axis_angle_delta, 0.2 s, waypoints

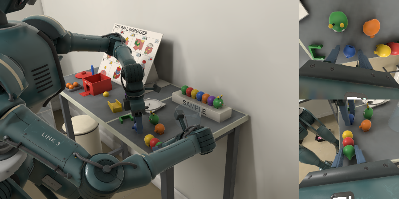R 438 -3 23, -50 68 -54, 80 60 1, 33. L 363 138 24, 1 0 -100, 17 -99 0, 56. Base. Camera 406 -790 574, 0 90 -43, 100 -3 -5

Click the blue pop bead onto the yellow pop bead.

right position: 0.0 0.0 -0.1; rotation: -0.72 -0.69 0.10 0.2; gripper: 0.0
left position: 0.0 0.0 -0.3
base: 0.0 0.0 0.0
